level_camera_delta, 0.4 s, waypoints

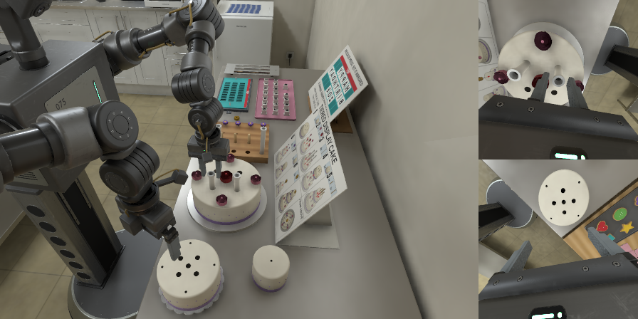R -180 535 349, 0 100 0, 82 0 -58, 110. L -85 610 631, 0 100 0, -99 0 17, 36. Base. Camera 1579, 0 66 75, 100 0 0

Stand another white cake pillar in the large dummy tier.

R500500500 L501454547 B500500500
